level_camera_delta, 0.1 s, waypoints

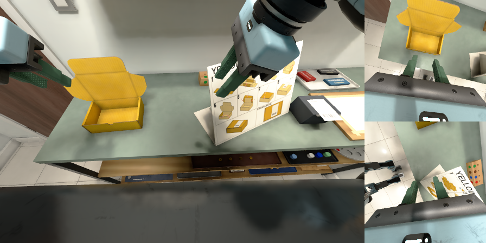R 86 169 218, -26 95 19, 5 -18 98, 40. L -280 166 219, -6 89 45, 99 2 10, 40. Base. Head -1 55. Camera 468, 0 82 57, 100 0 0

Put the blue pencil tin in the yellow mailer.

R500500499500501500500 L500499500500499500500 B506434507 E500499
